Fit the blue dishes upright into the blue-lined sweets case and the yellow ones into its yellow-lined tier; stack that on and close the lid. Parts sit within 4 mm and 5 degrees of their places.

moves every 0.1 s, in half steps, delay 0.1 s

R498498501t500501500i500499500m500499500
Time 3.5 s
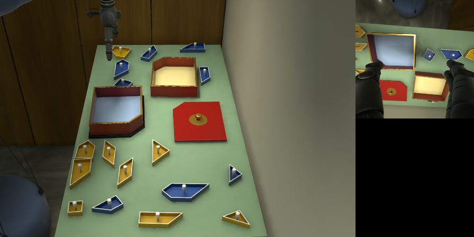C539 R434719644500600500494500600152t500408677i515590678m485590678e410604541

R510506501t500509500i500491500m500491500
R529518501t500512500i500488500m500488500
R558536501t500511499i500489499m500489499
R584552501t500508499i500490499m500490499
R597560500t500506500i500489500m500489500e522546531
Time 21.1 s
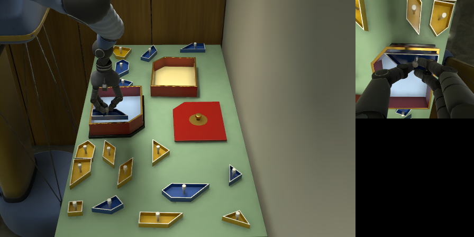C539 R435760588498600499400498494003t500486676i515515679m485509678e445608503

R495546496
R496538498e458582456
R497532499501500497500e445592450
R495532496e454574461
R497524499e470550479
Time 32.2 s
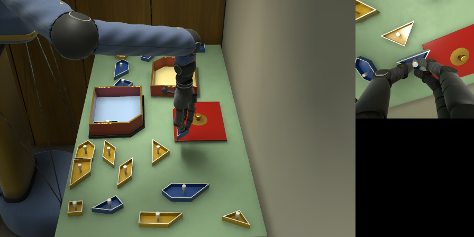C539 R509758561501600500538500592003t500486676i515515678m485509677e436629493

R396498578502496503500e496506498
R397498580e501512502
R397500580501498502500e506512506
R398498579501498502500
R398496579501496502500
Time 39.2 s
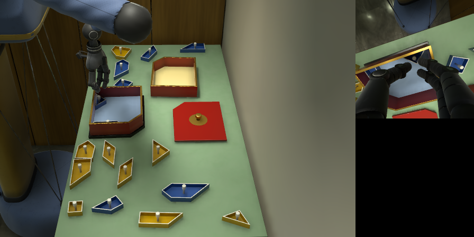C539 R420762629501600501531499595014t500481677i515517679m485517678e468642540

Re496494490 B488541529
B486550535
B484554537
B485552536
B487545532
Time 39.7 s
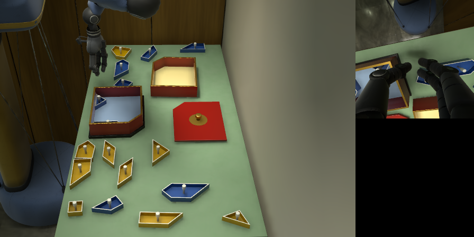C539 R413761665501600500520500598014t500481677i515517679m485517678e473641579

B491533524
B495518513
hold
R501500494
hold
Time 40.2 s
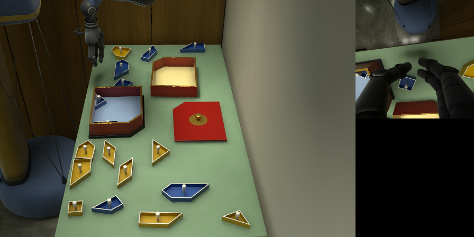C539 R408762681501600500514500599014t500481677i515517679m485517678e472641602

hold
hold
hold
hold
hold
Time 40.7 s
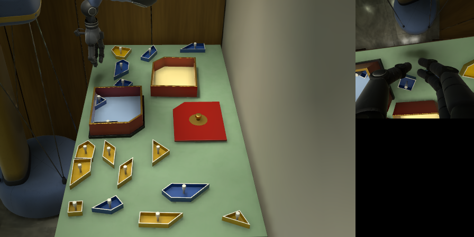C539 R408762681501600500514499599014t500481677i515517679m485517678e472641603

hold
hold
R522498519
R551498539500502500500
R581500557
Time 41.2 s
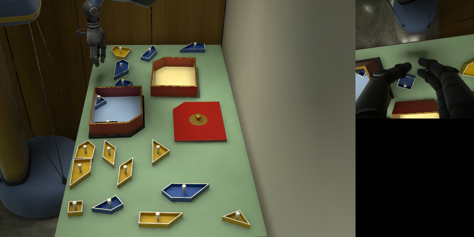C539 R412762683501600501515499599014t500481677i515517679m485517678e472641603

R603502569500504500500e505476508
R615500576500504500500e508474521
R617498580500504500500e509480530
R614498579502504499500e508486535
R613500577502504499500e509488540
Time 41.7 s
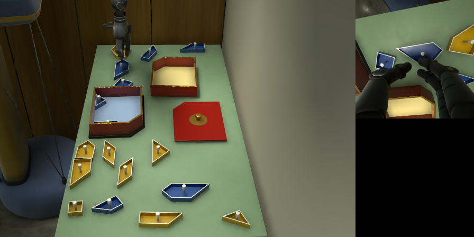C539 R441762702500600500518500598014t500481677i515517679m485517678e474635609

R615500576501504497500
R616500578501504497500
R617500580502504499500e508500557
R617500580502504499500e508496568
R614500579501504497500
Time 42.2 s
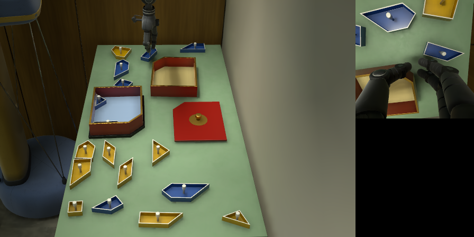C539 R472763723499600500522500598014t500481677i515517679m485517678e477633623

R614500579501504497500
R616498578501504497500e500506583
R616500578501504497500e497504592
R616500578501504497500e493504604
R614500579501504497500
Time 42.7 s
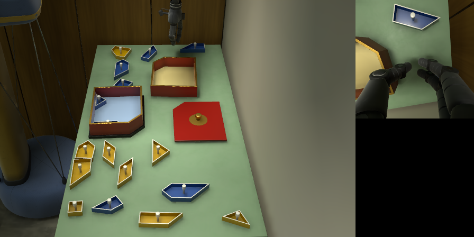C539 R504764744498600500525501597014t500481677i515517679m485517678e478633646

R607498574
R599500570500504496500
R585500560
R568502547500502496500
R543500530
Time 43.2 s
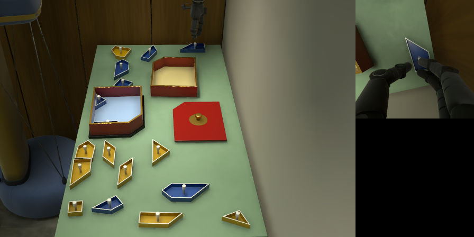C539 R530764762498600500528501596014t500481677i515517679m485517678e472637677

R516498514
hold
hold
hold
hold
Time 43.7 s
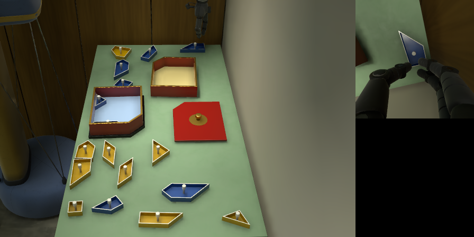C539 R535764764500600500528500596014t500481677i515517679m485517678e469639686

R488508500500502500500
R481520500
R477538498500502500500e493526507
R480552498
R486554500
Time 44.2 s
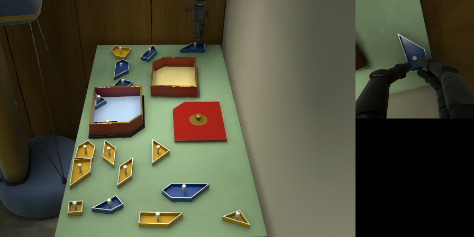C539 R532770764500600500530500596014t500481677i515517679m485517678e469641685

R494542502
R497526502501502497500
R496514500
hold
R497498499
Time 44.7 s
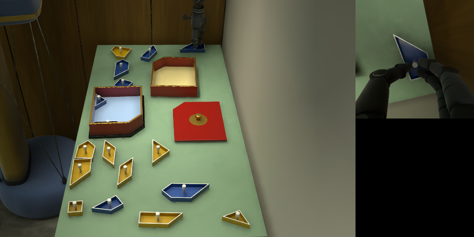C539 R531780764500600500530500595014t500481677i515517679m485517678e467648687

hold
hold
Rt500506500i500495500m500496500
Ri500494500m500495500
Rt500506499i500494499m500495500
Rt500501499i500499499m500495500
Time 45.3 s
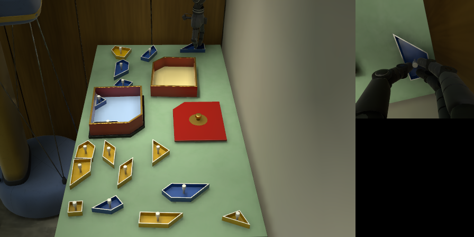C539 R531779764500600500530500595007t500485678i515515679m485513678e467648687

Rm500495500
Rt500502499i500497499m500499500
Rt500506498i500494498m500499499
hold
hold
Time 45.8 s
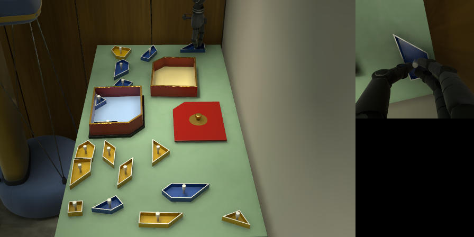C539 R531780764500600500530500595004t500486677i515515679m485509678e467648686

Rt500504499
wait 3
R496494500
R496486500
R497460499500498500500
R497434499
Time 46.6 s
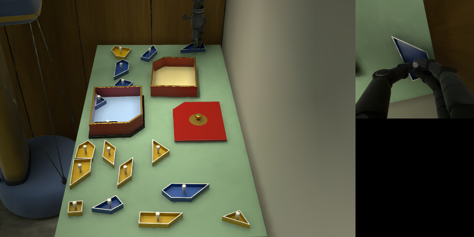C539 R531779764500600500530500595003t500486677i515515679m485509677e467647686

R497416499
R496418500e510450496
R498434501
R497454502
R497478502
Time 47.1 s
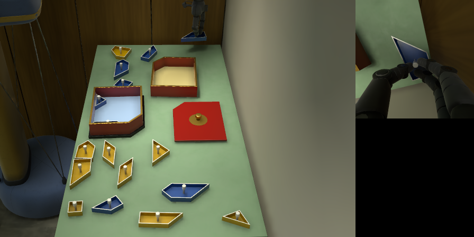C539 R531760764501600500530499595003t500486677i515515679m485509677e471634680

R498490501
hold
hold
R482496479500498500500
R463496453500494500500
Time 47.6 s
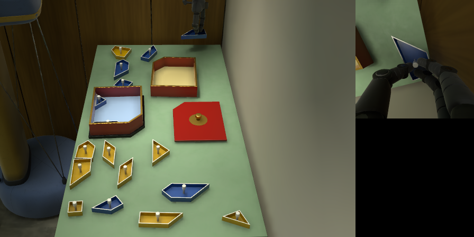C539 R531758764500600500530500596003t500486677i515515679m485509677e472633680

R444496419500490500500
R430496400499486503500
R424496392499484503500e517486373
R422498393501484502500e511486375
R424498395499484503500e503488382
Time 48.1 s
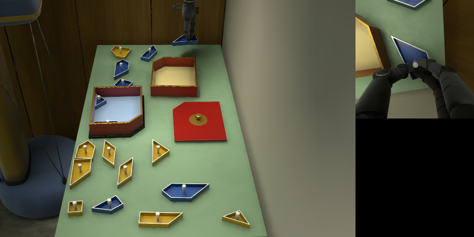C539 R517758743501600500520500598003t500486677i515515679m485509677e478629650

R422498393499484503500e498490385
R422498393499484503500e493490388
R423498390499484503500e487492387
R424498392500484504500e484494392
R424498392499486503500
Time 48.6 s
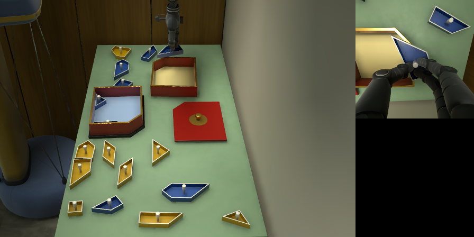C539 R497758714501600501505499600003t500486677i515515679m485509677e477625618

R422498393499486503500
R422498393499484503500
R422498393499484503500e463492393
R422498393499484503500e459490398
R422498393499484503500
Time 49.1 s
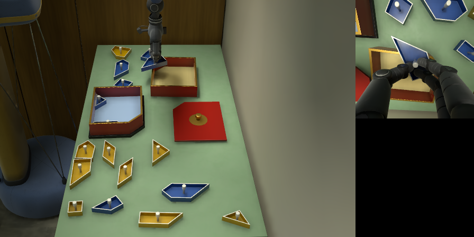C539 R477758685500600501491499600003t500486677i515515679m485509677e469623588

R425498393498484501500
R425494393498486501500
R424498395499486503500e433496391
R424498395499484503500e424498392
R425496396498484501500e417502392
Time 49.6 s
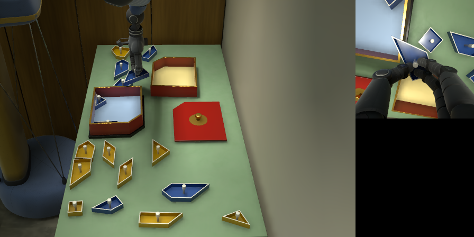C539 R457758655499600502477498597003t500486677i515515679m485509677e454622559

R425498396500486500500e404500390
R424498395500486500500
R425496396498484501500
R428498401499484503500
R441498419501488502500e381516414
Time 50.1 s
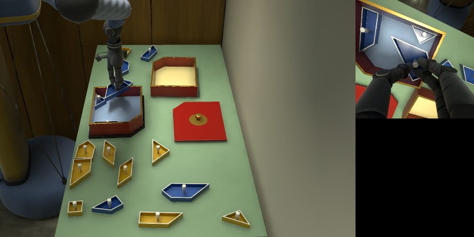C539 R438758627499600502463498593003t500486677i515515679m485509677e428622530

R455498441500492500500e401516437
R475496468e441512467
R491496489
hold
hold
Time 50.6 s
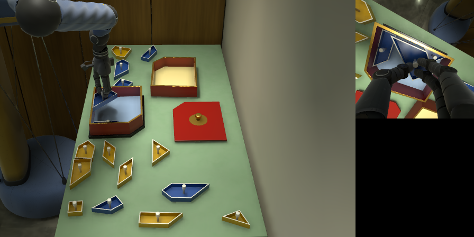C539 R428758613498600502457497590003t500486677i515515679m485509677e408625517

hold
hold
R496506500497500499500
R494518499496500498500
R494534502
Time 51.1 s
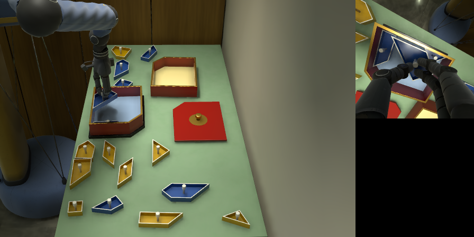C539 R428759612498600501457498590003t500486677i515515679m485509677e409625517

R494544502
R496540500e494526499
R496532500e491524496
R494526502
R497524502
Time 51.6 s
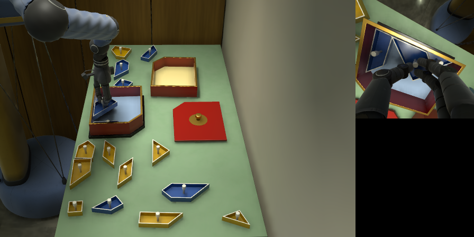C539 R427770612499600500457500590003t500486677i515515679m485509677e411631519

R496518500
R497508502
R497502502
R497502502
hold
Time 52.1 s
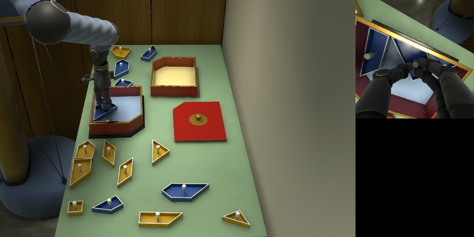C539 R427774612499600500457500590003t500486677i515515679m485509677e412633520

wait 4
R499496503
hold
hold
R498496501
hold
Rt500503499i500496499
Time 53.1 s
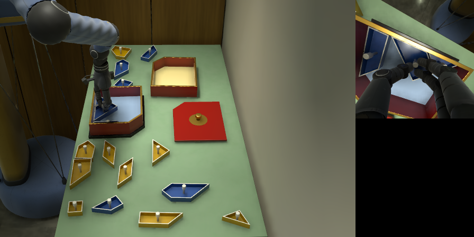C539 R427775612499600500457499590003t500486677i515515679m485509677e413633520

Rt500501500i500499500
Rt500499500i500501500m500501500
Rt500498500i500502500m500503500
Rt500497499i500503499m500504500
Rt500496499i500504499m500505500
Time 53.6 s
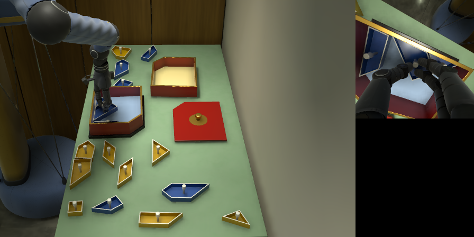C539 R427775612499600500457499590006t500485677i515517679m485510677e413633520

Rt500496500i500502500m500505501
Rt500498500i500499500
Rm500503500
Rm500502500
hold
hold
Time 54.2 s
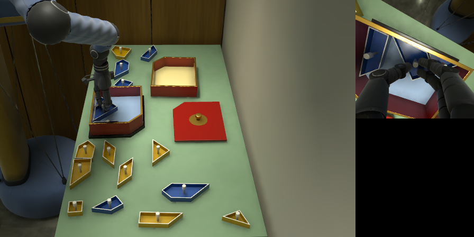C539 R427775612499600500457499590014t500481677i515518678m485517678e413633520

R497490502
R498476504
R499448513
R501430528
R506448565500498500500e555488534
R509478601498496501500
